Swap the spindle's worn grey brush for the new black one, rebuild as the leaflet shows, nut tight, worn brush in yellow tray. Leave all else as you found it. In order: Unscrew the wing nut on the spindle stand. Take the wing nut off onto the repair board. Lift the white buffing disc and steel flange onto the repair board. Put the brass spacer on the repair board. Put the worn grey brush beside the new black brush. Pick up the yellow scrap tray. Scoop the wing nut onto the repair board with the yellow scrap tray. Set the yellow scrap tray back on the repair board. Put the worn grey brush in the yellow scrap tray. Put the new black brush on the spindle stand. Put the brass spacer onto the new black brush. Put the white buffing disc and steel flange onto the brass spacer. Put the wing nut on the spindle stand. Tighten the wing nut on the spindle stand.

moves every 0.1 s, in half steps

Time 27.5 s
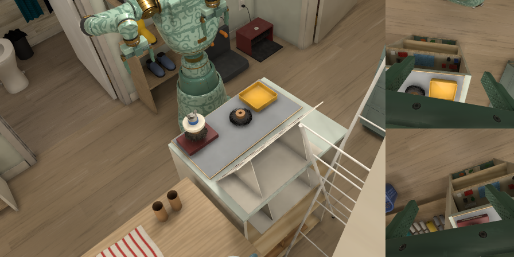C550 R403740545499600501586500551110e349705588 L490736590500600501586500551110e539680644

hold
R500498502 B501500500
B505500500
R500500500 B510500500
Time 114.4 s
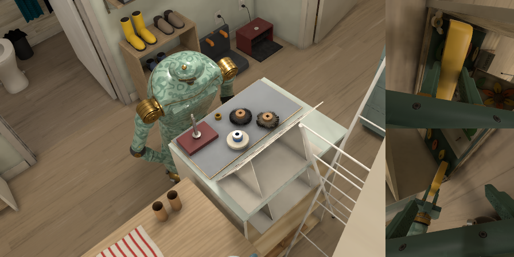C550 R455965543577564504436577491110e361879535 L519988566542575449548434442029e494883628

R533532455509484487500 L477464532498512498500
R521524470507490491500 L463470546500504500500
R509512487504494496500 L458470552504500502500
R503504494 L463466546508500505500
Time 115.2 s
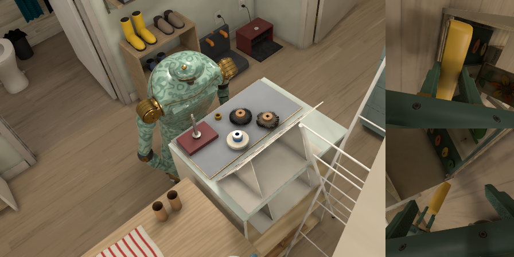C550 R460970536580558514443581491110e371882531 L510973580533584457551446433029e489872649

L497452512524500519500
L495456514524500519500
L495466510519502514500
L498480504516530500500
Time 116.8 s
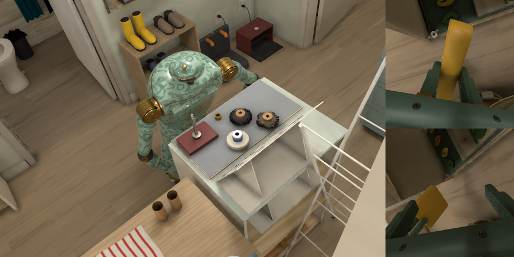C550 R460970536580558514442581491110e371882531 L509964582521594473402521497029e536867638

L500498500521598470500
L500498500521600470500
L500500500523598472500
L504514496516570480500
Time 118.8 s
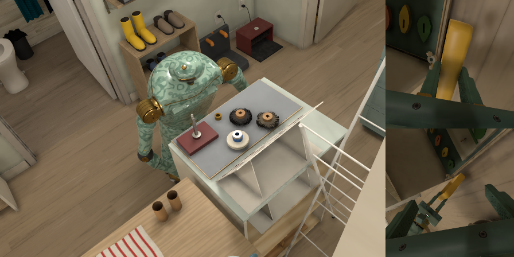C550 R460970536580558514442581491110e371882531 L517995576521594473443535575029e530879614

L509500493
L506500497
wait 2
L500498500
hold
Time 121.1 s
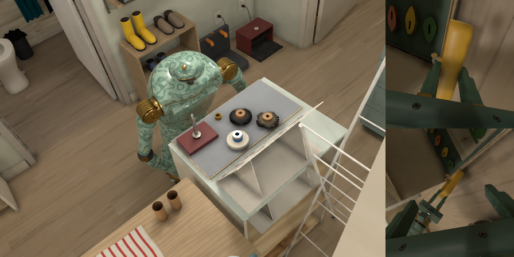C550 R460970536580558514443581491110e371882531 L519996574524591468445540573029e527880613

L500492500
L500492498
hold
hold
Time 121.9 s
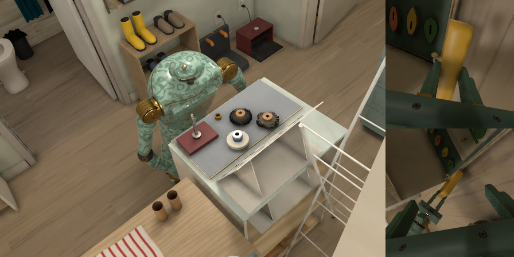C550 R460970536580558514443581491110e371882531 L518995574525591468445541573029e528879614

L494498495
L494498495
L494498495
L496498498
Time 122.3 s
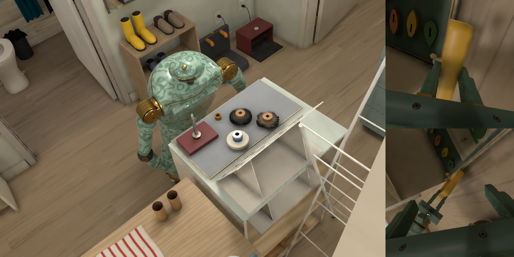C550 R460970536580558514443581491110e371882531 L517995573525591468445541573029e527880614

hold
hold
L500500500
L500504500
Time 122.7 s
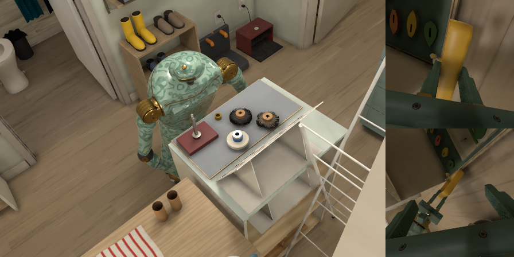C550 R460970536580558514443581491110e371882531 L517995573524591467445541573029e527880614

L500506500
L500504502
L500502502
hold
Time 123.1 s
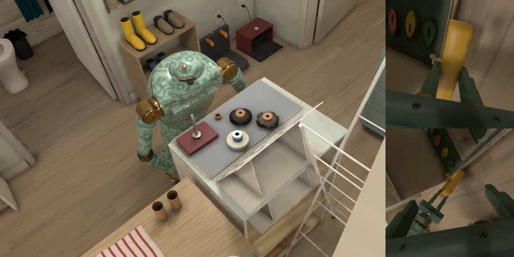C550 R460970536580558514443581491110e371882531 L517996573525591467445541573029e526880613

L500500504
L503500506
L506498505
L506498505
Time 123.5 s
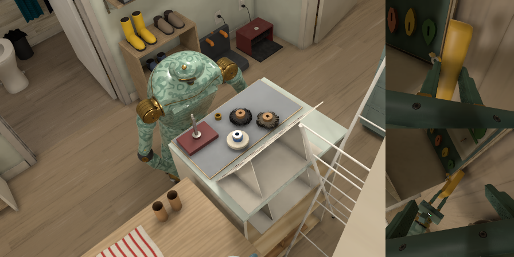C550 R460970536580558514443581491110e371882531 L517996574525591467445541573029e526880613

L506498505
L506500505
L506498501
L504498496
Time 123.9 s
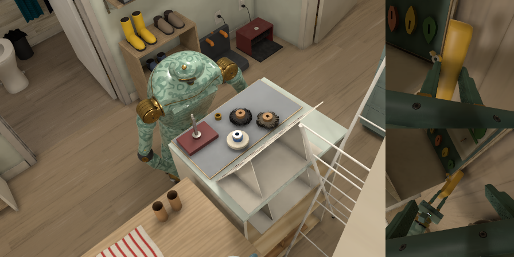C550 R460970536580558514443581491110e371882531 L519996575525591467445541573029e527880614

hold
L500498498
hold
hold
L502496498
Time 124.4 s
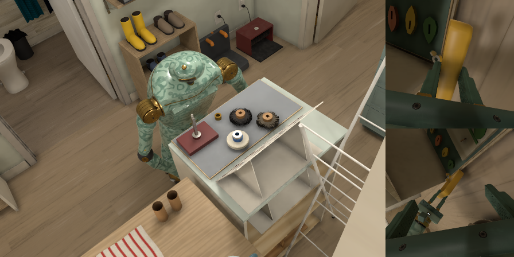C550 R460970536580558514443581491110e371882531 L519996574524591468445540573029e527880613

L502494498
L502492500
L500492500
hold
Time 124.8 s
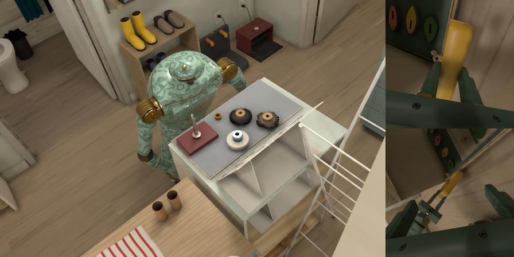C550 R460970536580558514443581491110e371882531 L519995575524592468445540573029e528879614

L498496502
L496498504
L496498504
hold
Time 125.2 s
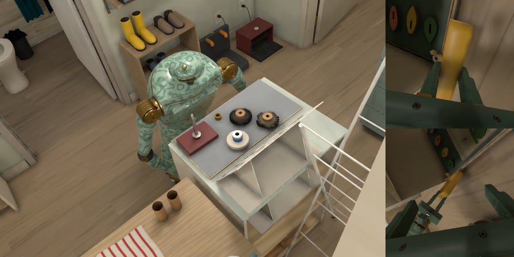C550 R460970536580558514443581491110e371882531 L518995575525591467445541573029e528879615

L500498502
hold
hold
hold
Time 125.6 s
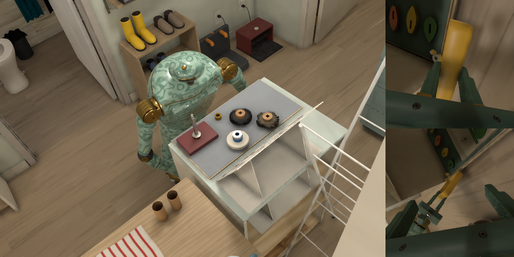C550 R460970536580558514443581491110e371882531 L518995575525591467445541573029e528879615

L500498498502500500500
L502498496504500502500
L505498494506502505500
L504498496506502505500
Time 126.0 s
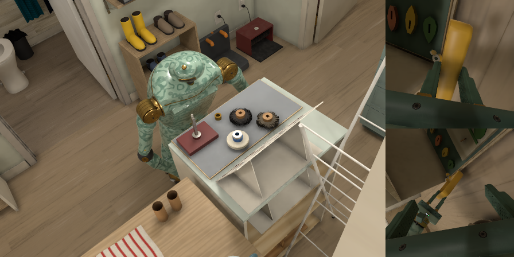C550 R460970536580558514443581491110e371882531 L519995575523593470444538574029e529879614

L505496494506500503500
L503496494506500503500
L503498494504500504500
L504498496504500504500
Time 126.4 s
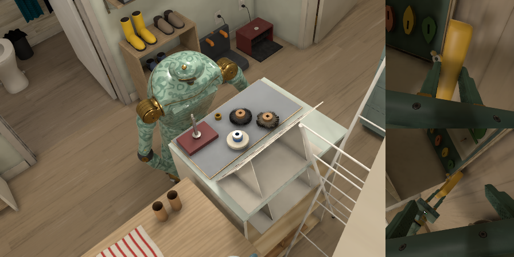C550 R460970536580558514443581491110e371882531 L519994573520594473444534576029e532878612

L504498496506500505500
L502496496506502503500
L505496494504502502500
L505498494504500502500
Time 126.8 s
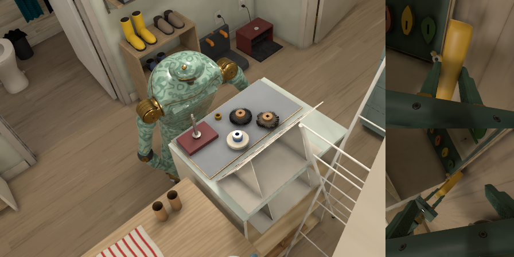C550 R460970536580558514443581491110e371882531 L520994573517596476443529577029e534877610

L505498494504500502500
L503496494504500502500
L503496494504500504500
L505496494504500504500
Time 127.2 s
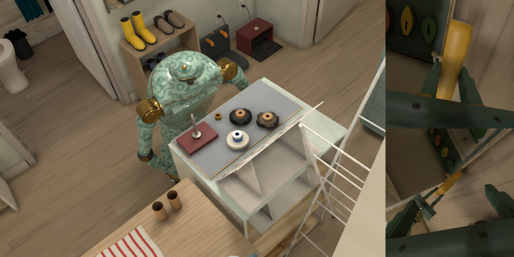C550 R460970536580558514443581491110e371882531 L521994571515597479443526578029e535876608

L505498494504500502500e512494479
L505498494504500502500e510494477
L505498492e508494479
L505496494502500502500e508494483
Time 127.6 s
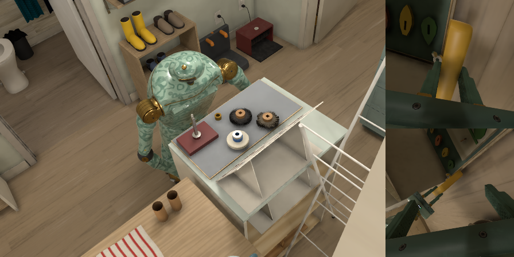C550 R460970536580558514443581491110e371882531 L522993571513598483442521578029e538875604

Le505498490
hold
hold
L502496498
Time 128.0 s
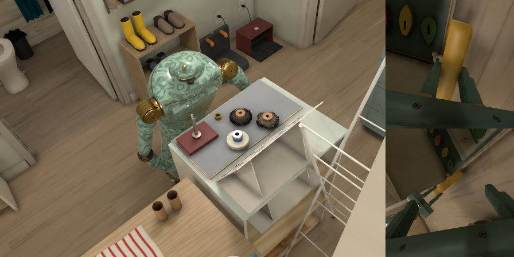C550 R460970536580558514442581491110e371882531 L522993570512598484442520579029e539874602

L502494498
L500492498
hold
hold
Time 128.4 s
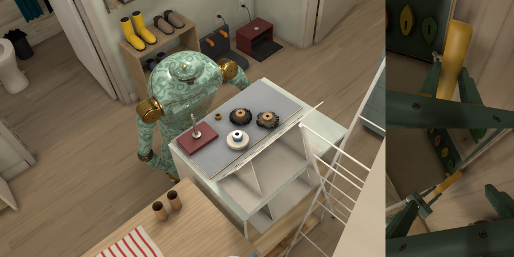C550 R460970536580558514443581491110e371882531 L522992570512598484441520579029e539874602

hold
L500498500
L500500502
L498500502
L498500504
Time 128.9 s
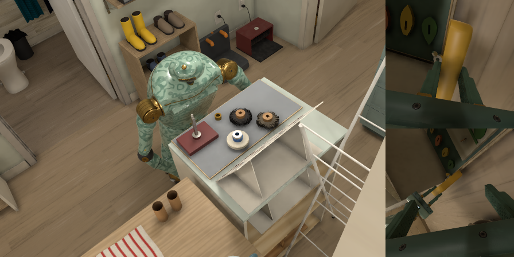C550 R460970536580558514443581491110e371882531 L522993570512598483442521579029e539874603

L498498504
L497498506
hold
hold
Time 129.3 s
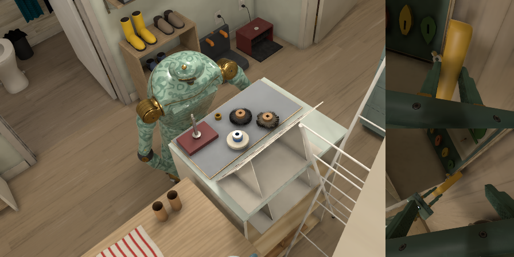C550 R460970536580558514443581491110e371882531 L522993571512598483442521579029e539874604

hold
L498502502498500498500
L496504504496500496500
L495504506494500495500
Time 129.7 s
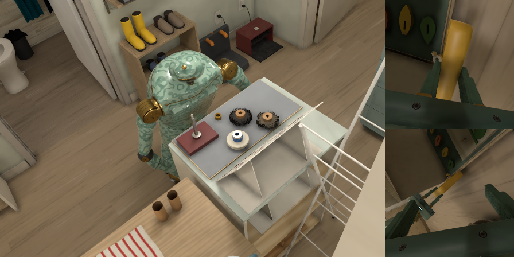C550 R460970536580558514443581491110e371882531 L521993572514597481442523578029e538875604

L497504506494500495500
L500502500
L503500494498500500500
L502496496
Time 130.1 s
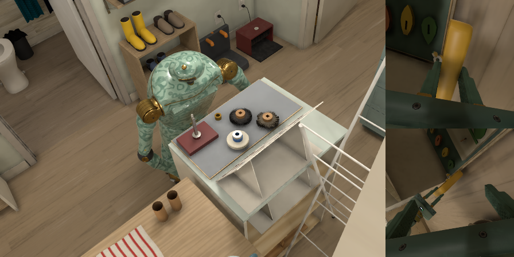C550 R460970536580558514443581491110e371882531 L521994572515597479443526578029e536876605

L502494498
hold
L502496500
L500498502
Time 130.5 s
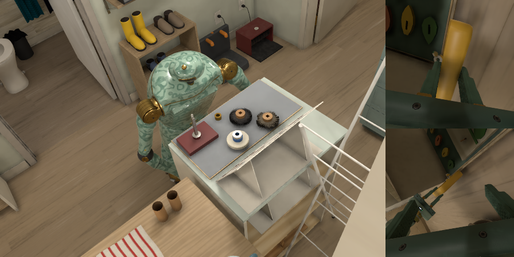C550 R460970536580558514443581491110e371882531 L521993572515597479442526578029e537875605

L498498502
L498498504
L495500506
L498500504
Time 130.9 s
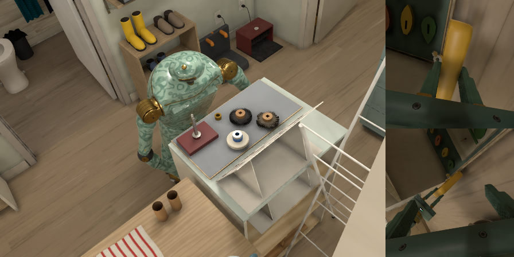C550 R460970536580558514442581491110e371882531 L521993572515597479443526578029e537875606

hold
hold
L500500500
L500502500
L502502498
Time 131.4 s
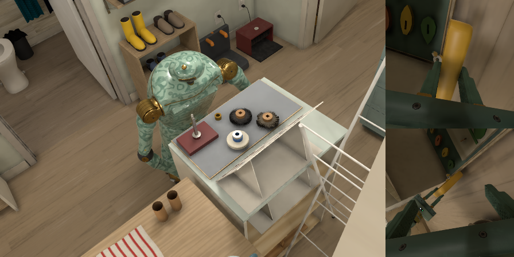C550 R460970536580558514443581491110e371882531 L521994572515597479443526578029e537876606

L505500494
L503496494
L500494498
L500494498
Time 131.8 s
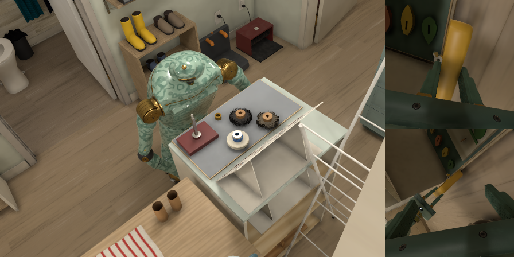C550 R460970536580558514443581491110e371882531 L521993571515597479442526578029e537875605

hold
L500498500
L500498502
L498498504
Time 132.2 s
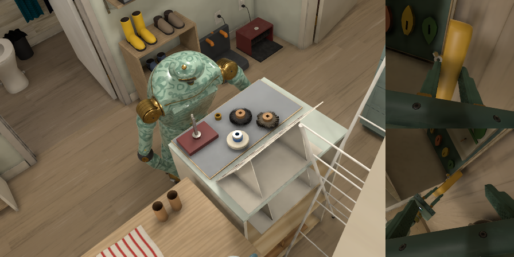C550 R460970536580558514443581491110e371882531 L521993572515597479443526578029e537875606

hold
L498500504
hold
hold
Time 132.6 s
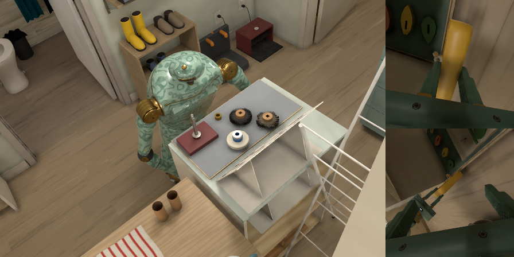C550 R460970536580558514442581491110e371882531 L521993572515597479443526578029e537875606

L500498500
hold
L500500500
L500502500
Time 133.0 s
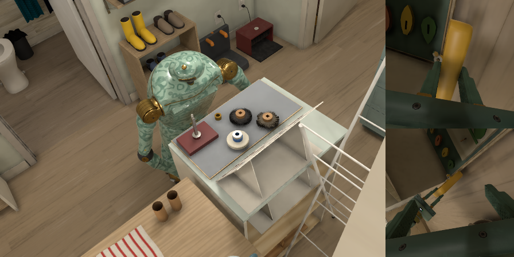C550 R460970536580558514443581491110e371882531 L521993572515597479443526578029e537875606

L502502498
L504500496
L502496496
L500494498
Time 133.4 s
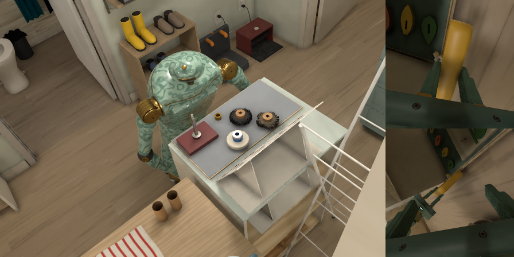C550 R460970536580558514443581491110e371882531 L521994572515597479442526578029e537875605

hold
hold
L500498500
L498498502
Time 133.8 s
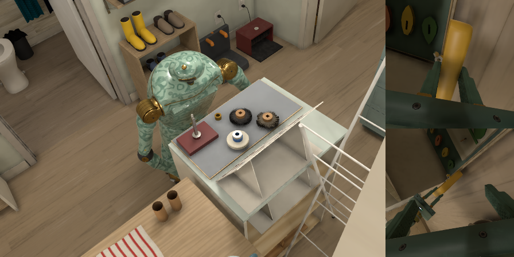C550 R460970536580558514443581491110e371882531 L521993572515597479442526578029e537875605

hold
L498498504
L498498504
L497500506
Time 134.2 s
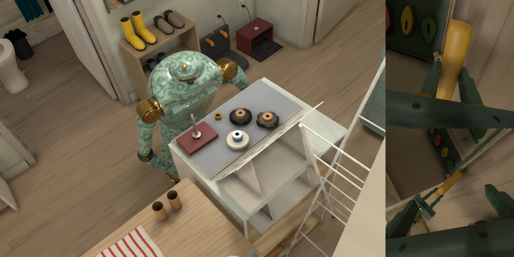C550 R460970536580558514443581491110e371882531 L521993572515597479443526578029e537875606

L498500504
L496498504
L498498502
hold
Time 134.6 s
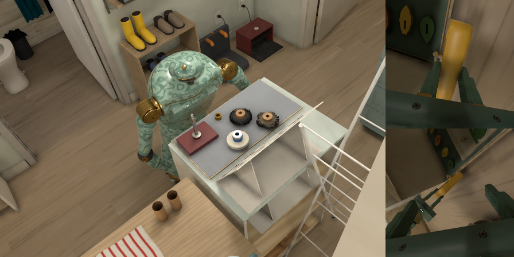C550 R460970536580558514443581491110e371882531 L520993573515597479443526578029e537875606

hold
hold
L495502506494500495500
L493506509489500491500
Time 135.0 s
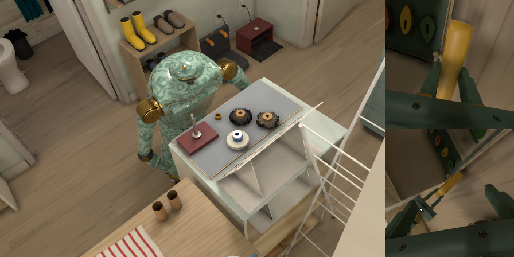C550 R460970536580558514443581491110e371882531 L520993573516596478443527577029e536876607

L493506511487500491500
L493506511489500491500
L491508511489500491500
L491510511487500491500
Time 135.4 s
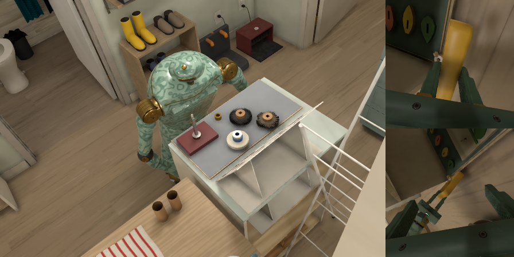C550 R460970536580558514443581491110e371882531 L518995575523592470445538575029e530879611

L493510511487500491500
L493508511489500491500
L493510511489500491500
L493510511487500491500
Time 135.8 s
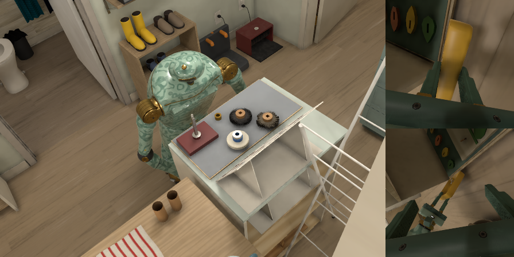C550 R460970536580558514442581491110e371882531 L517998577529588461448548571029e523882613

L493510511487500491500
L493510511489500493500
L495506506
hold
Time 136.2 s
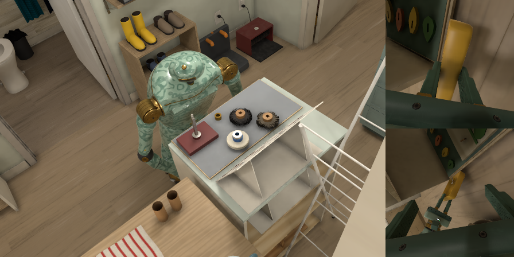C550 R460970536580558514442581491110e371882531 L515999579533583455451556567029e514884612

hold
L500498500500500498500
hold
hold
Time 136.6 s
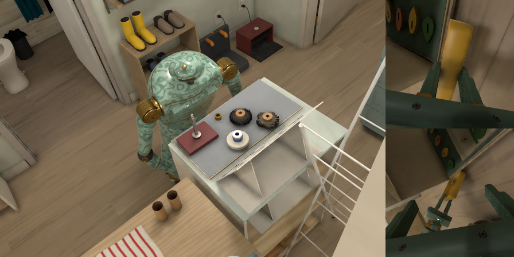C550 R460970536580558514443581491110e371882531 L515999579533583455451556567029e514884612

R487490505495498506500 L491490511
R473478507489496511500 L480478520
R457464510482494516500 L477464524
R444454514480492522500 L480452522500500500500
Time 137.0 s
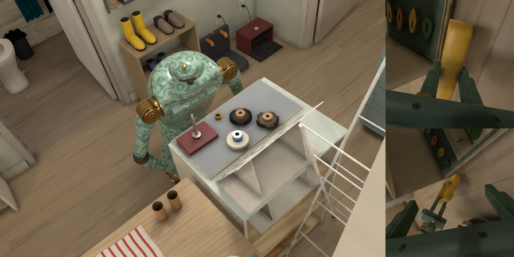C550 R456966537575565512437576483110e364878523 L512996583533583455451556567029e518882618

R427448509479492524500e462444402 L484444516
R416446499479492524500e457442425 L489444513500500502500
R419448488479492524500e460446444 L491442509
R422454476479492526500e461448454 L491442509500500500500
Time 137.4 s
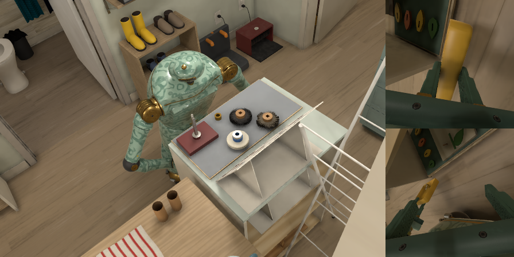C550 R439954536562578504426560468110e356866506 L509984586533584456450555567029e527877627

R421454468479492524500e457444465 L491442509500500500500
R415452463482492522500 L491444509500500500500
R414450461482492520500 L493452509
R416450461482492520500 L493462507502502500500
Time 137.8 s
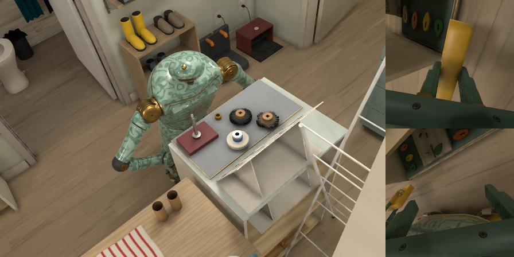C550 R421944529548588495420541457110e346853499 L507972588532584457450554568029e533872633

R416450461480492522500 L496478504
R416450459480494522500 L498492502
R414450459480494522500 L500498500498500500500
R414450459480492520500
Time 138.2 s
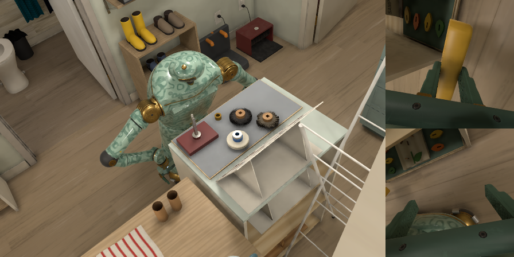C550 R403933520534593484417521448110e336838498 L507970588532585457450553568029e534870634

R416452459482492520500
R420452462482492520500
R437462469484494516500
R458474478489496511500
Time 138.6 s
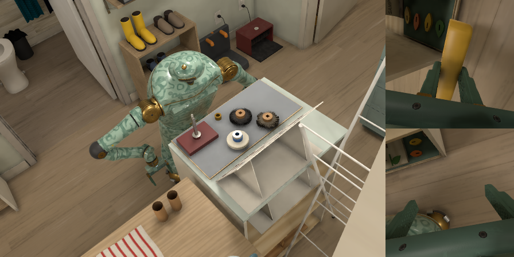C550 R387923513522594474419503442110e329822500 L507970588532585457450553568029e534870634

R479488488
R492496495
hold
hold
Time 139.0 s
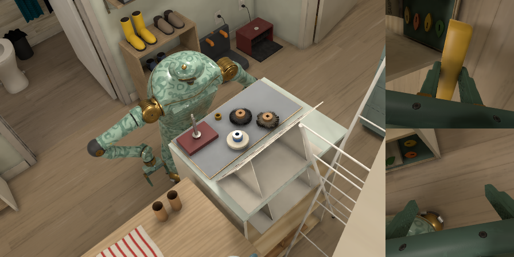C550 R384922511520594472419500441110e328819501 L507970588532585457450553568029e534870634

hold
R500496500 L502494500
R500488500e498490504 L502488498e502490500
R500480500498500500500e495482508 L502480498e498480504
R500472500e495476510 L500472498e493472507
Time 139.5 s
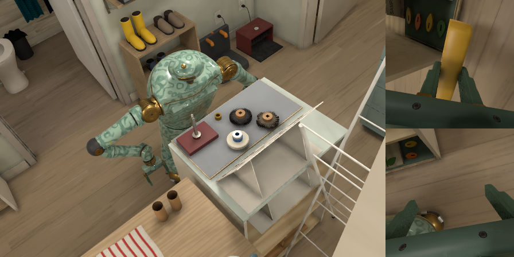C550 R384919511520594472419500441110e327817502 L507967588532585457450553568029e534868634

R500466500e493468511 L500466500498500500500e493466509
R500458500e492462515 L500458500e493460511
R500452502e490456517 L500452500e495456514
R500446502e488452517 L500446498e497454514
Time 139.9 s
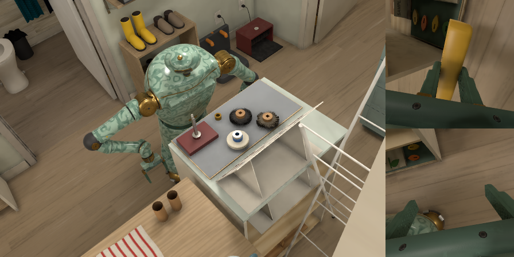C550 R384911511520594471419500441110e326809505 L508959588532584456450554568029e533860637

R500450500e490454515 L500448500e497454514
R500454500e490456515 L500452500e495456512
R500456500e492460515 L500456500e493458509
R500456500e492460515 L500456500e493458507
